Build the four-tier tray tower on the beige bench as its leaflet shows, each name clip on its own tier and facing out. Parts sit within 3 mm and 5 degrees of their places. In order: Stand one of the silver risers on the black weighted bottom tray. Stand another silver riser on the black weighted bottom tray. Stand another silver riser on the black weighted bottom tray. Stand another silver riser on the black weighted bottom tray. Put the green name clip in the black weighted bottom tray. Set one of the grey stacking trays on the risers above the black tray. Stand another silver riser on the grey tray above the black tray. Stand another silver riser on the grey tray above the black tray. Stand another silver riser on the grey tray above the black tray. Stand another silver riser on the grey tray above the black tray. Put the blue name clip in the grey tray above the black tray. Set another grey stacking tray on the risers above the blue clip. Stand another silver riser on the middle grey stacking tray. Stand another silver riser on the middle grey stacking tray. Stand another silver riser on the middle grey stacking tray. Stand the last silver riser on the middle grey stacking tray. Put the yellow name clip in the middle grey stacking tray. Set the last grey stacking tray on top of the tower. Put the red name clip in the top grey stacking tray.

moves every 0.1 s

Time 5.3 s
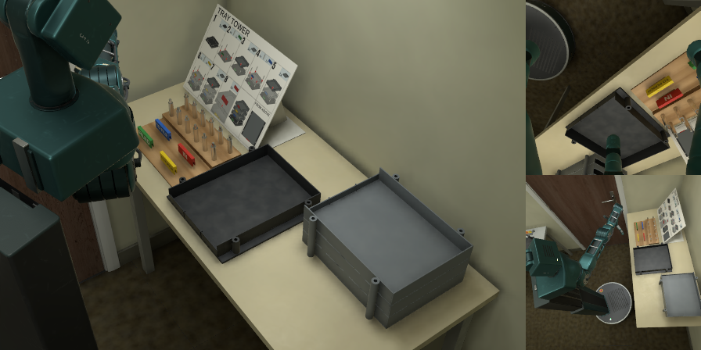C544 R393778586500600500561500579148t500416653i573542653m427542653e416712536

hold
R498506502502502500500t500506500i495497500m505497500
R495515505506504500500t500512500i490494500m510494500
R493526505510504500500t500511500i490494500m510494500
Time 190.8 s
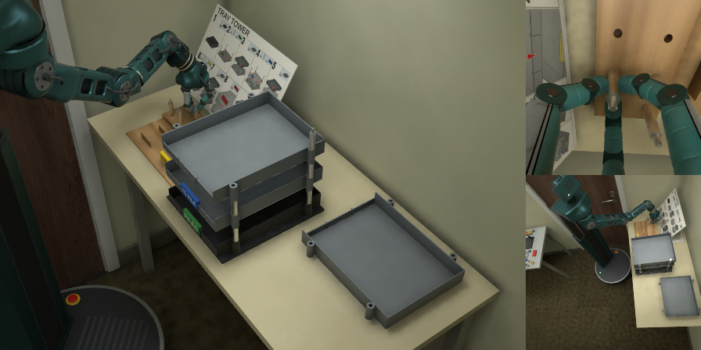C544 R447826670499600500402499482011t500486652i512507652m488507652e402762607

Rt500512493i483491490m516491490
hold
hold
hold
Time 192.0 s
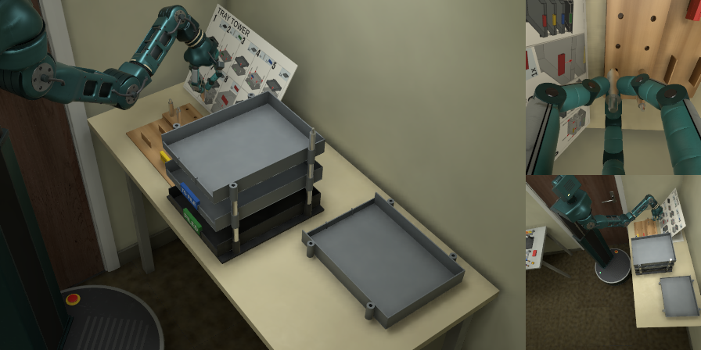C544 R457800661498600500401498485010t500487651i511506652m489507652e407762604

R527466474
R527467473500501501500
R527467473501502501500
R527467473
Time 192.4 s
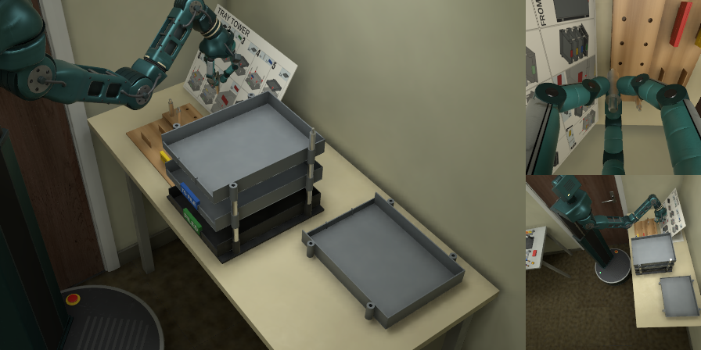C544 R469785649496600502401497487010t500487651i511506652m489507652e416759601

R527469472501501500500
R528469471
R528470470501500500500
R528472469
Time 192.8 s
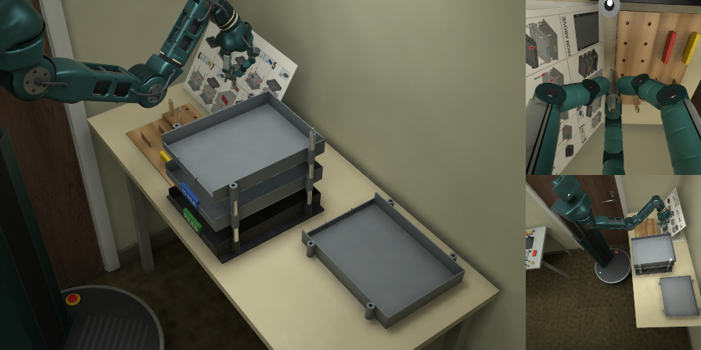C544 R481771636496600503401497488010t500487651i511506652m489507652e426754597

R527476469499500498500
R525480470498500497500
R518486477498500498500
R512492484498500499500
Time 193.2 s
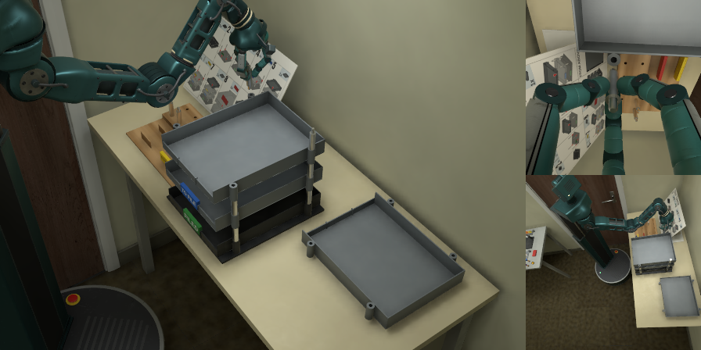C544 R491764625499600501401500488010t500487651i511506652m489507652e434750592

R507496492
hold
hold
hold
R499501500501501500500
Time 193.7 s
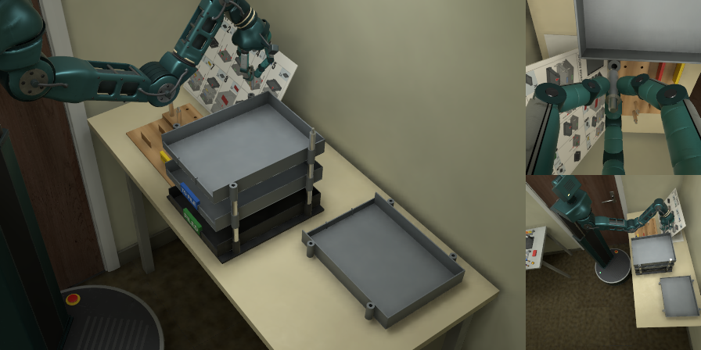C544 R492763623500600500401500488010t500487651i511506652m489507652e435749591

R499503500503503502500
R499505500505504504500
R499505500506503504500
R500505499505502503500
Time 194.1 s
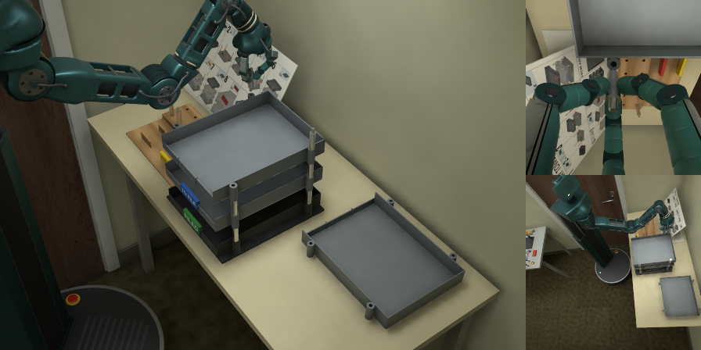C544 R491765624495600507400496492010t500487651i511506652m489507652e436750589

R500505500
R500504500
R499503500
R500503500
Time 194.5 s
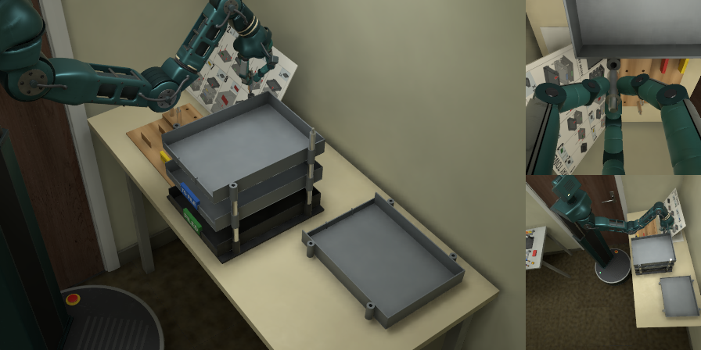C544 R491767624494599509400495493010t500487651i511506652m489507652e435751588

R500502500
R500502500
R500504500
R500505500
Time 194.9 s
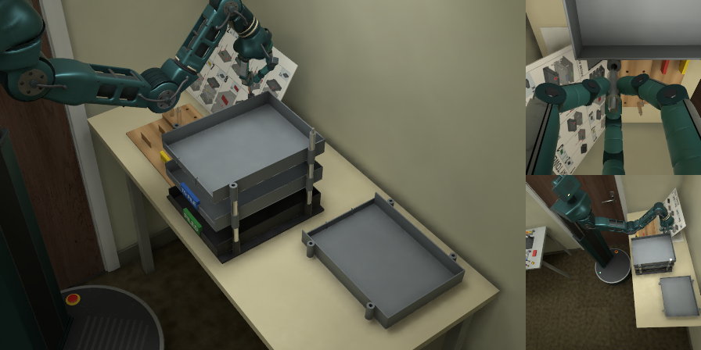C544 R491768624495599509400495493009t500487651i511506652m489507652e435752588

R500507500
R500509500
R501501501
R501500501
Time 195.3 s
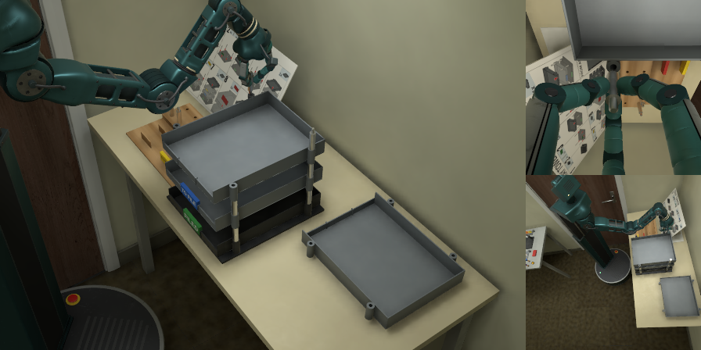C544 R491768623495599509400495493009t500487651i511506652m489506651e435752588

hold
hold
hold
hold
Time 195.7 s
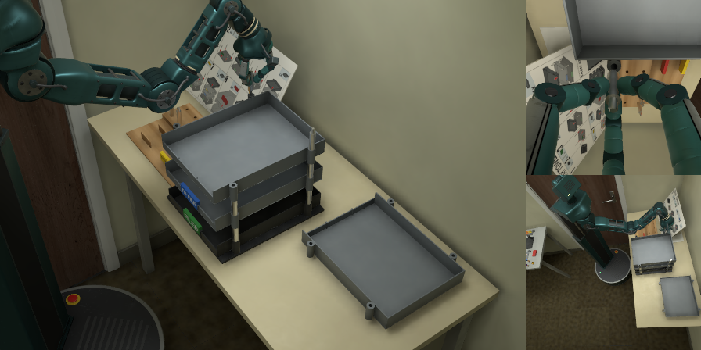C544 R491768624494599509400495493009t500487651i511506652m489506651e435751588

R500501500
R499499499500500499500
R499498499500500498500
R499496500500500498500
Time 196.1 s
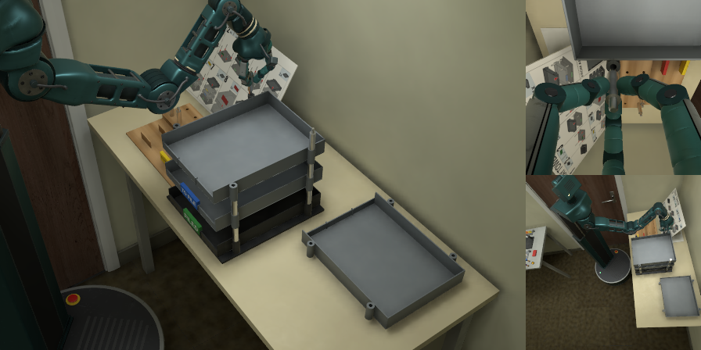C544 R491767623496599509400496493009t500487651i511506652m489506651e435752588

R499495500500500498500
R499499499
R500503499
R500503500
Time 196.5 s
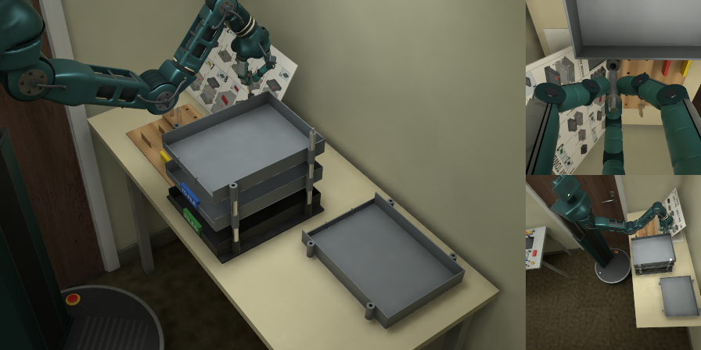C544 R491767623498600509400498493009t500487651i511506652m489506651e434753588

R500503500
R500502500
R500502500
R500504500
